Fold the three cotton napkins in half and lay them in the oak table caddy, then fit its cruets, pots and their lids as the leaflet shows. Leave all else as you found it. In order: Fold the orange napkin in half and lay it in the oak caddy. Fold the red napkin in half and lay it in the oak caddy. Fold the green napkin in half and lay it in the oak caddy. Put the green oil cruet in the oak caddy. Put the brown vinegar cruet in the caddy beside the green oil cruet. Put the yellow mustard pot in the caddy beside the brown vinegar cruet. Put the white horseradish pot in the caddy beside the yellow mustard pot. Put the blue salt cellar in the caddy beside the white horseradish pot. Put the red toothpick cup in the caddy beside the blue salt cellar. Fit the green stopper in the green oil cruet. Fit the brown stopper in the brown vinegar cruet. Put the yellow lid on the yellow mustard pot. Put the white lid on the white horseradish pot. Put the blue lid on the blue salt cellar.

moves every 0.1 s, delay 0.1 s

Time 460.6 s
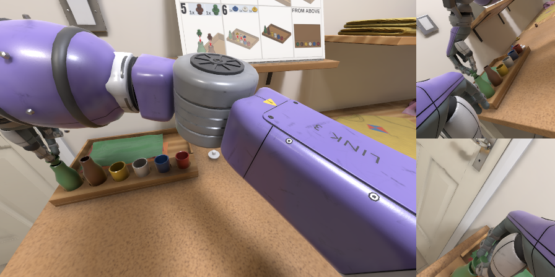C536 R407556311495600502440496580005t515536625i524558625m506555625r490543555e500517294 L386567265516594531457534417051t515486624i521420625m504420625r487419622e390531163 E483536

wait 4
R499501500
R499502500
R500503500
R500503500
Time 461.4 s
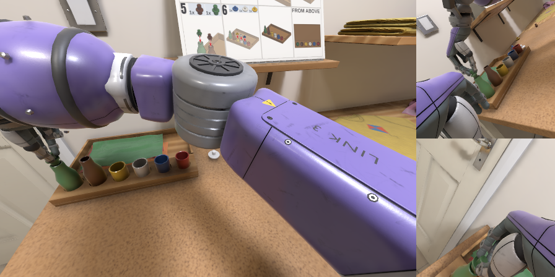C536 R407556311495600501440496580005t515536625i524558625m506555625r490543555e500517293 L386567265516594531457534417051t515486624i521420625m504420625r487419622e390531163 E483536

R500504500
R500504500
R500503500
R500503500
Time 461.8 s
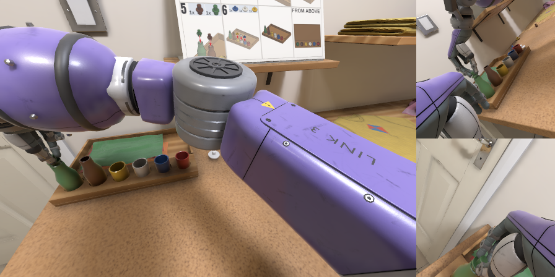C536 R407558311495600501440496580005t515536625i524558625m506555625r490543555e500518294 L386567265516594531457534417051t515486624i521420625m504420625r487419622e390531163 E483536

hold
hold
hold
R500501500
hold
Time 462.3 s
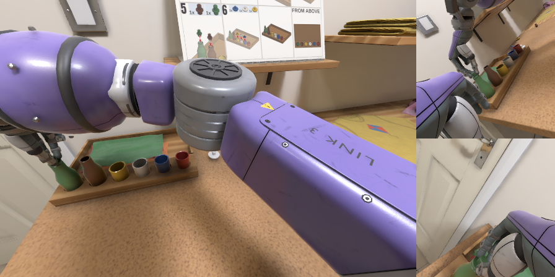C536 R407559311495600501440496580005t515536625i524558625m506555625r490543555e500518294 L386567265516594531457534417051t515486624i521420625m504420625r487419622e390531163 E483536

R500502500
R500502500
R500502500
R500502500
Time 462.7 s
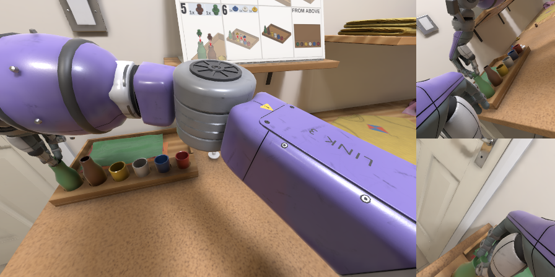C536 R407560311495600501440496580005t515536625i524558625m506555625r490543555e500519294 L386567265516594531457534417051t515486624i521420625m504420625r487419622e390531163 E483536

hold
R500503500
hold
Rt502512496i499494498
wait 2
R500502501
R500501501
R500499500
R500498500
R500497500
